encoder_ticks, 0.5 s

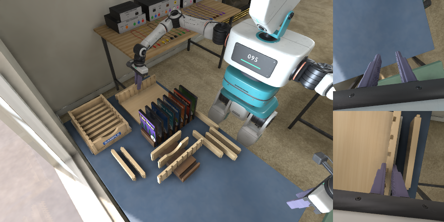R joints 81 86 -99 90 -92 61 6, 429 -549 828, 21 -1 -98, -2 -100 0, 13. L joints 104 65 -94 78 -79 99 -89, 477 438 1008, -3 -13 -99, -98 22 0, 38. Torso joints 355. Base. Camera 917 279 1693, -43 -48 -77, -74 68 -1
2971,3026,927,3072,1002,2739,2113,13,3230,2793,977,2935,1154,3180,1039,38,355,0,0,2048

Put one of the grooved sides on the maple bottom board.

2970,3028,929,3078,998,2739,2119,28,3231,2793,977,2935,1154,3181,1039,38,354,0,0,2048
